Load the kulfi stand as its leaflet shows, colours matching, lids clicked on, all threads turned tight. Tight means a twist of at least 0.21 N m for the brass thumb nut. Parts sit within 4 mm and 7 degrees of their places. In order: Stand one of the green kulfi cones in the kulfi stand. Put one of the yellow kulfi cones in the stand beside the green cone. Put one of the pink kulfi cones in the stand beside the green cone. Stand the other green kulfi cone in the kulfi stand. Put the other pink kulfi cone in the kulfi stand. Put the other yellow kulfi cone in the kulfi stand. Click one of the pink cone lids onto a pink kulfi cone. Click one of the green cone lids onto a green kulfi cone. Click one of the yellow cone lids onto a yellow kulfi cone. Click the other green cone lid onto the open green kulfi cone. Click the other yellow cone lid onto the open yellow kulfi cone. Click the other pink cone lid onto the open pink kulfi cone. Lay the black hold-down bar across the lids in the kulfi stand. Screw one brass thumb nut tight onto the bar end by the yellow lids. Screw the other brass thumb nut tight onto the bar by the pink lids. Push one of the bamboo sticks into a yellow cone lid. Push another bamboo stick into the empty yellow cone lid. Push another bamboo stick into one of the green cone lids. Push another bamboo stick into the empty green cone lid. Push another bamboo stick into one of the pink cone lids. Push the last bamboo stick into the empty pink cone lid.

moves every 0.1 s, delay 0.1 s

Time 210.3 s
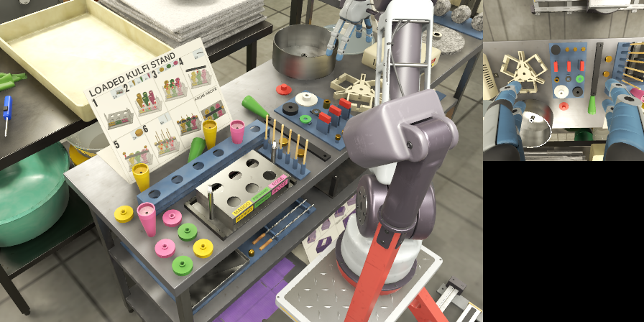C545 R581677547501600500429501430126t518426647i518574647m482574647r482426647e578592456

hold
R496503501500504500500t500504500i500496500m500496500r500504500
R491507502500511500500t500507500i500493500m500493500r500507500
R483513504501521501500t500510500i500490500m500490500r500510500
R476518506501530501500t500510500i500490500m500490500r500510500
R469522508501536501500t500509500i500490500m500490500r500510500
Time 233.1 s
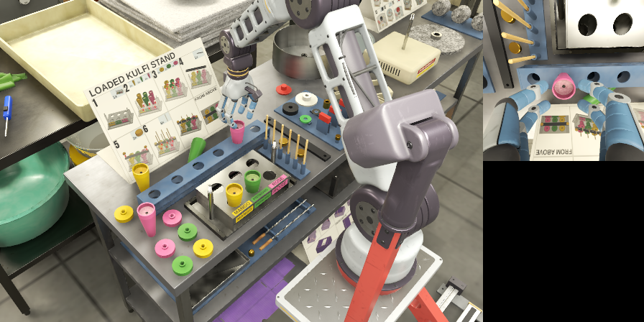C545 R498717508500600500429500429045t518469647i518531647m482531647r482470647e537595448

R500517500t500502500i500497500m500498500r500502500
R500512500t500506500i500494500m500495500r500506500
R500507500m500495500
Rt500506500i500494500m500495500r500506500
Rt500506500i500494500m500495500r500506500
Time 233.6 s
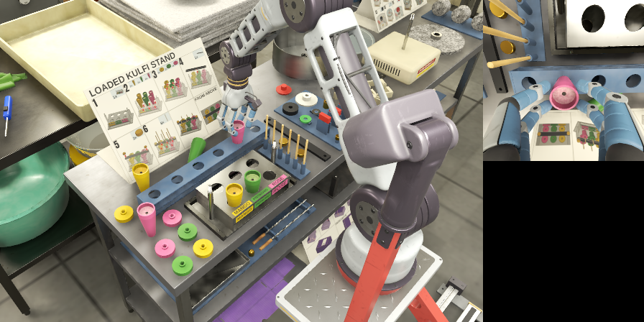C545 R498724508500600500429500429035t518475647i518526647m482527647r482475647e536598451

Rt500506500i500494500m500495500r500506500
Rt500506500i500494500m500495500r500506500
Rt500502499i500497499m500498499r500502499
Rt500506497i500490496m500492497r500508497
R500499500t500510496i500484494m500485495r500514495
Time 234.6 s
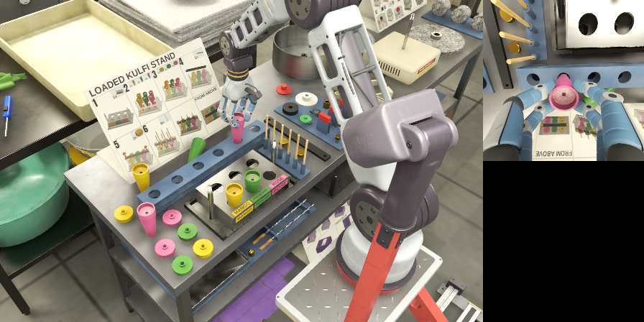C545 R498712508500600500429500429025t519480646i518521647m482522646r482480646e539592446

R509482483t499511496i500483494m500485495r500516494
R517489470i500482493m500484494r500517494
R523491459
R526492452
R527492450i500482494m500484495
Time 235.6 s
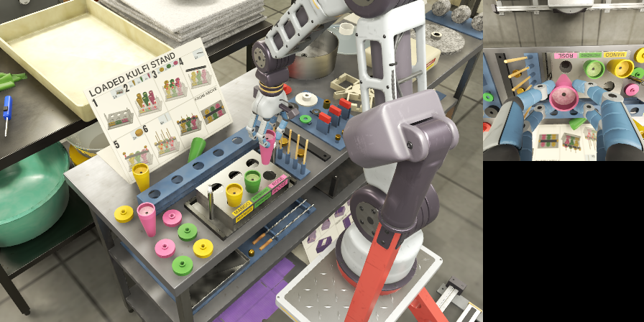C545 R520703469500600501429500429025t518480646i518521647m482522646r482480646e557572415

R505510492
R501509498
hold
hold
hold
R501506500
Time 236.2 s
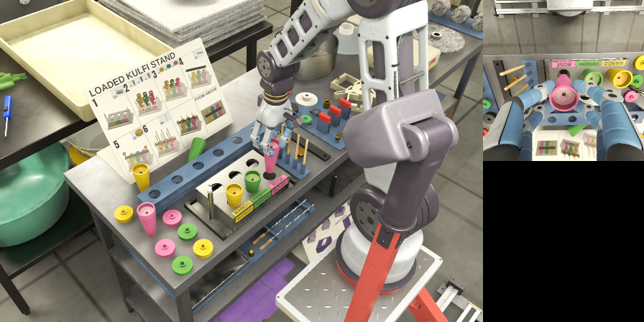C545 R522706467500600500429500429025t518480646i518521647m482522646r482480646e557572416

R501513499
R501521499
R500525499
R500527500
R500525500
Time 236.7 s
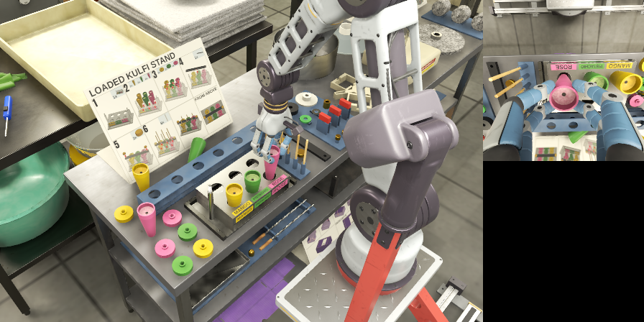C545 R522714467500600500429500429025t518480646i518521647m482522646r482480646e553575421

R500520500
R500515500t500509497i500487496m500488496r500513496
R500510500t500503499i500495499m500496499r500504499
R500505500t500499500i500501500m500501500r500499500
R500502500
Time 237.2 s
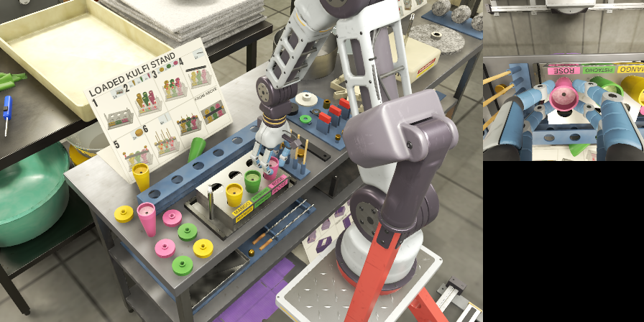C545 R522723467500600500429500429025t519480646i518522647m482522646r482480646e548579429

Rt500499500
Ri500500499m500501500r500499500
Rt500497500i500503500m500503500r500497500
Rt500492500i500507500m500507500r500493500
Rt500492500i500507500m500508500r500493500
Rt500495500i500504500m500504500
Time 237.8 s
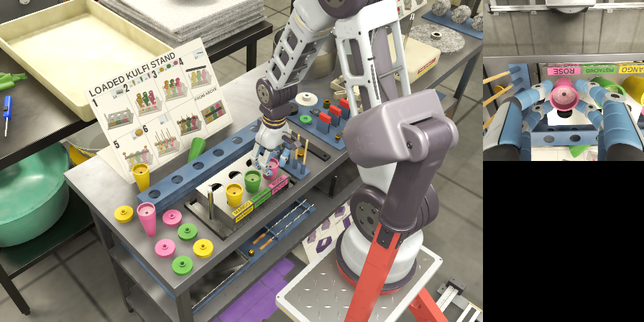C545 R522724467500600500429500429038t519473647i518527647m482528647r482474647e548579429

R500499500r500498500
R500491500m500499500
R500482500500502500500
R500473500502517499500
R499468501504535499500t500499500i500501500m500501500r500498500
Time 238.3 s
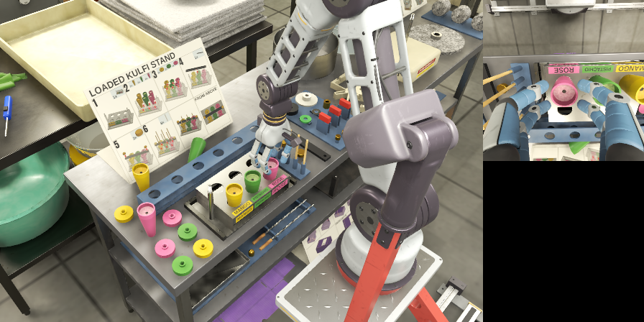C545 R522719467500600500427500432043t519470647i518530647m482530647r482471647e551576424

R493471505505544499500
R487480511504545498500r500499500
R480494517503545497500
R477505520504547497500
R474511523504549496500
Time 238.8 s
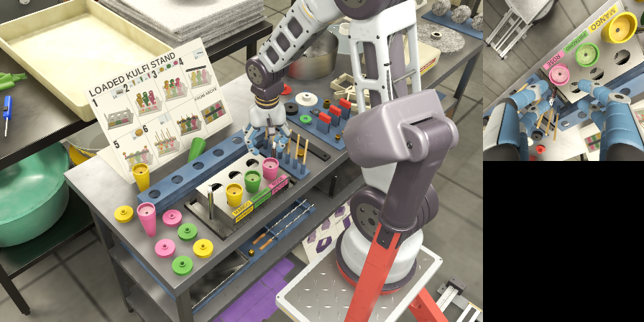C545 R516709472506600506400506503045t519469647i518531647m482531647r482469647e549576422

R474512523503549496500
R474513524502549495500
R475512524501549495500
R475512524500549495500
R475512523499549495500
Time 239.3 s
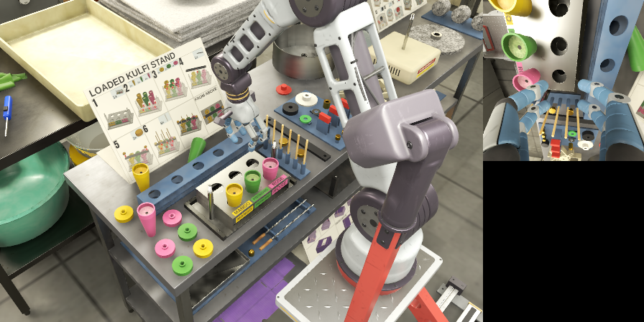C545 R503715484518598499440512579045t519469647i518531647m482531647r482469647e534589436

R475513524499549495500
R475512524498549495500
R476512525497548496500
R476512525496548497500
R476512524495549497500
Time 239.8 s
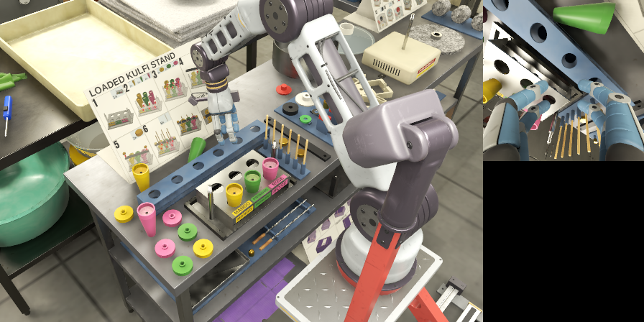C545 R489721496518596478524517596045t519469647i518531647m482531647r482469647e525606453

R477512524495549498500
R477512524495548499500
R478512523495548500500
R478512522495548501500
R480512521496546502500
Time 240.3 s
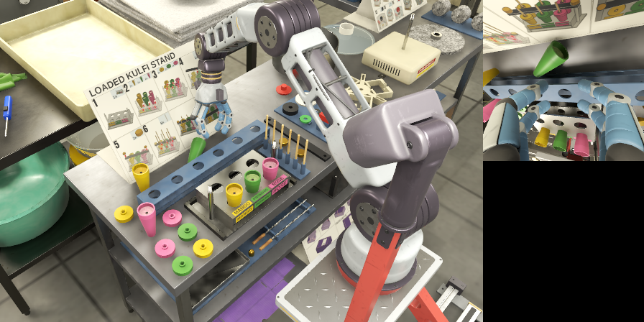C545 R476727508494593464589522541045t519469647i518531647m482531647r482469647e526621465

R487514515497538502500
R495516507498529502500
R499510501499517502500
R500504500
hold
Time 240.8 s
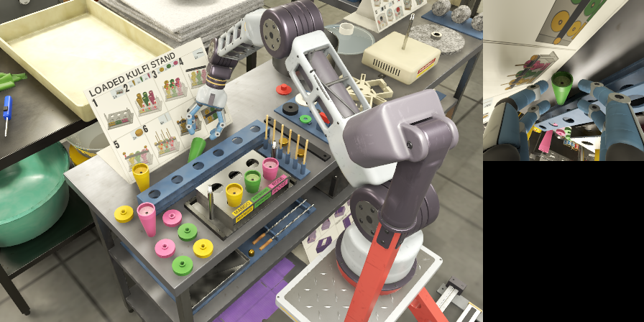C545 R471733513473591468596525490045t519469647i518531647m482531647r482469647e528622467

hold
R499502498501499502500
R497505497503498503500
R496509495503497504500
R496512494502498503500
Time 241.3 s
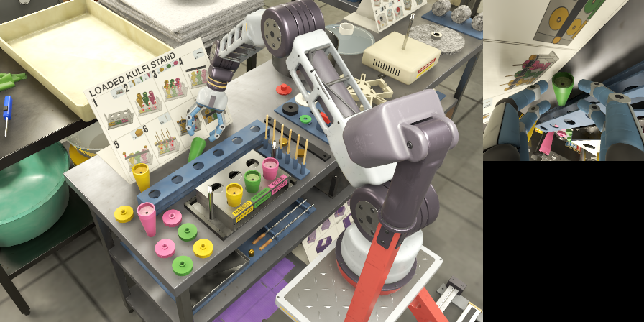C545 R470735512470591470596529493045t519469647i518531647m482531647r482469647e528621467

R496514494501499502500
R496512494
R497510495
R498508495
R498507496
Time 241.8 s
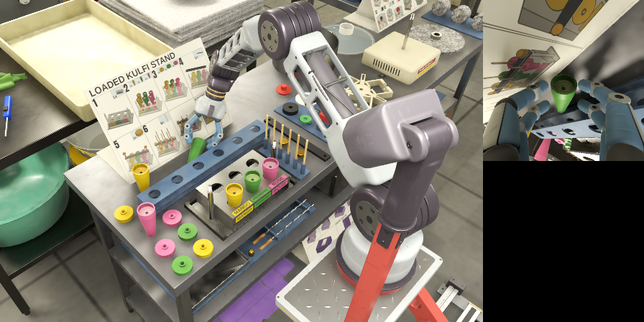C545 R468741509469590471595531494045t519469647i518531647m482531647r482469647e526623467

R498507497t500502500i500498500m500499500r500502500
R498506497t500505500i500495500m500496500r500505500
R499504497t500505500m500496500r500505500
Rt499500500i500499500m500496500r500505500
Rm500496500r500505500
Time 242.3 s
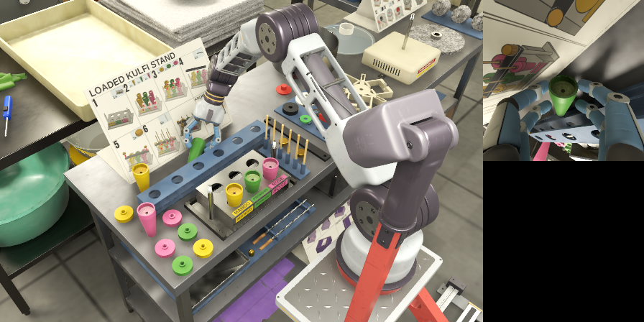C545 R467743508469590471595531495041t519472647i518529647m482526646r482473647e525624467

R500502500m500496500r500505500
R500501500m500496501r500501500
Rt501500500m500496501
Rm500495500
Rm500497500
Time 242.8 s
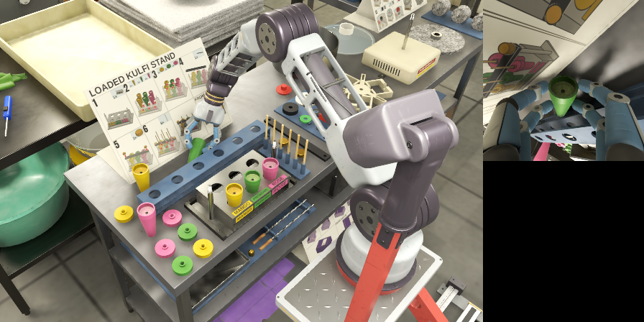C545 R467743507468590470595531494043t518471647i518530647m482521647r482475647e525624467

Rt500507498i500490497m500491496r500511497
R500499501t500514496i500480494m500482493r500521493
R500497502500501500500t500519494i500474491m500475489r500527489
R500495503500503500500m500477490r500525490
R499493504501504500500r500523491
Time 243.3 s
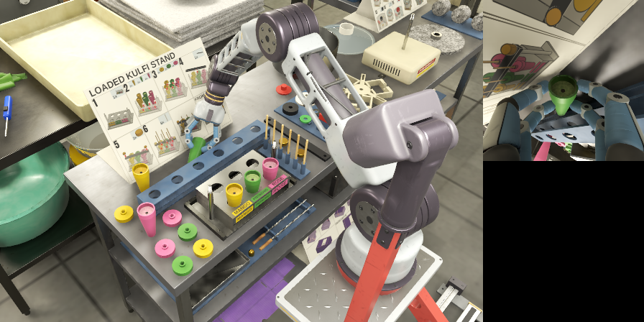C545 R467742508468590471595531493038t519473646i518527646m482517646r482479646e526624467

R499490505501505500500t500515495i500478493m500481492r500519493
R499487506500505500500t500512496i500482495m500485494r500515495
R499484508r500514495
R499482509500501500500
R499481509t499514496i500479494m500483493r500517494
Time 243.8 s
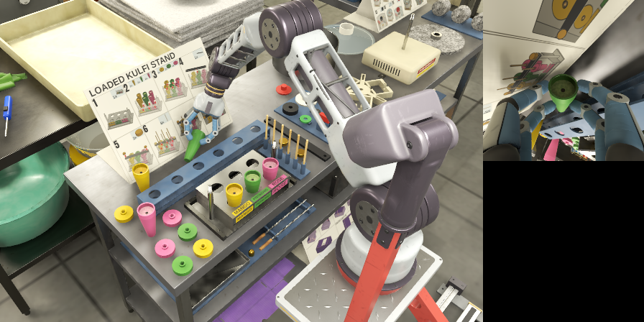C545 R467736511466590473594531487039t519473646i518528646m482517646r482479646e527621466

R499481509t499516495i500477493m500481492r500519493
R499483508t500518495i500475492m500479491r500521492
R499486507
R499493504
hold
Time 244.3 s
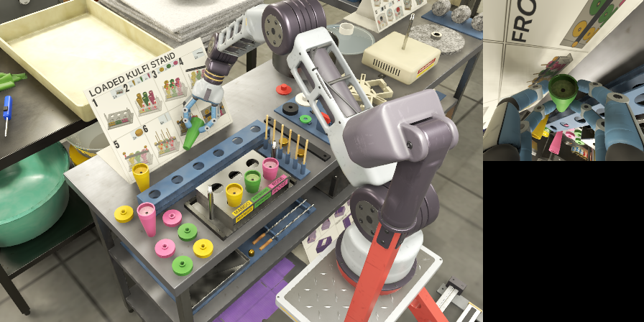C545 R466728515466590474594531487038t519473646i518528646m482517646r482480646e529619466

R500500500
hold
R501499499500499501500
R504497495502494505500
R507494491504487509500
R509492488506483512500
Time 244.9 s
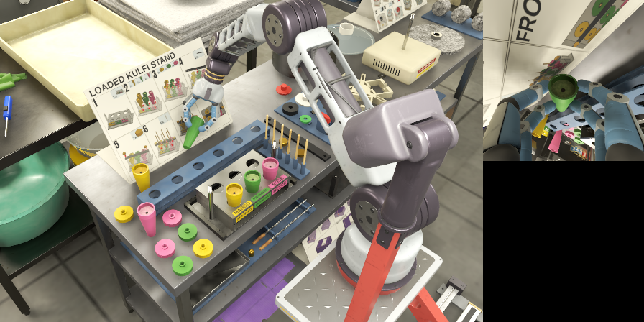C545 R467727514464589473593536493038t519473646i518528646m482517646r482480646e530616465

R510492487507482513500
R510491486507481514500t499517494i501474491m501479490r501521491
R510492487506481514500i501474491m501479490r501521491
R510493487506481513500i501474491m501479490r501521491
R510492487506481513500i501474491m501479490r501521491
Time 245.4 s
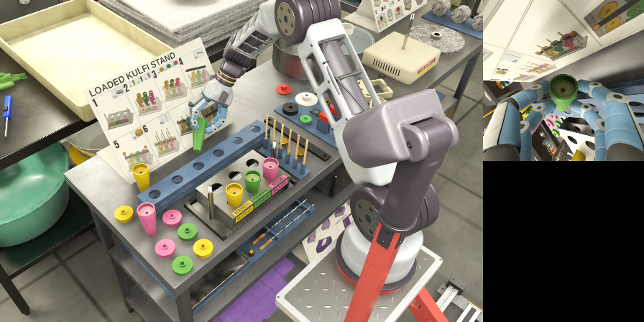C545 R471723508454583470581554524038t518473646i518528646m482517646r482480646e535611464

R510492487507481514500i501474492m501479491r501521492
R510492487507481514500i501474492m501479491r501521492
R509492486506481513500i501474491m501479491r501521492
R509492487506481513500i501474491m501478490r501521491
R509492487506481514500i501474491m501478490r501521491
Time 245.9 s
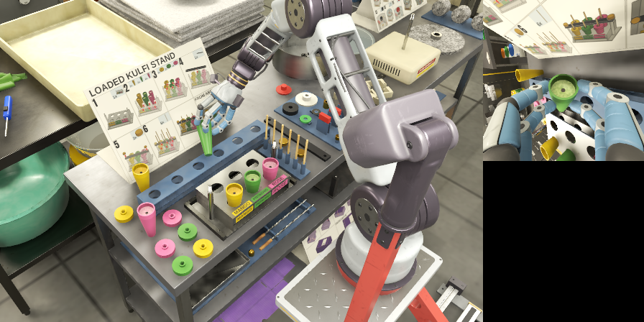C545 R477719500446574460549566557038t518473646i518528646m482517646r482480646e541608463

R510492487507481514500i501474491m501478490r501521491
R509492487506481513500i501474491m501478490r501521491
R509492487506481513500i501474491m501478490r501521491
R509493487506481513500i501474491m501478491r501521492
R510492486507481514500i501474491m501478491r501521492
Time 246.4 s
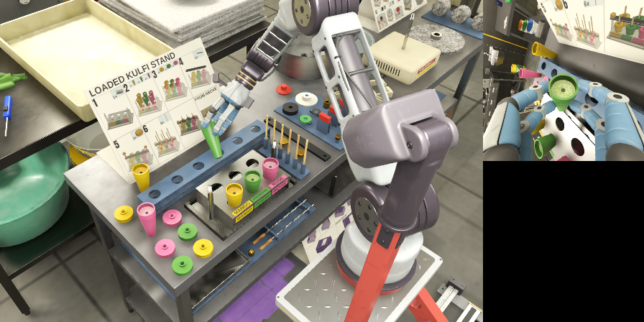C545 R482714493444566449509566575038t518473646i518528646m482517646r482480646e544607464

R509492486506480514500i501474491m501478491r501521492
R509492486506480513500i501474491m501479490r502521491
R508493487506481513500i501474491m502479490r502521491
R509492487506481513500i502474491m502479490r502521491
R509493487506481513500i502474491m502479490r502521491
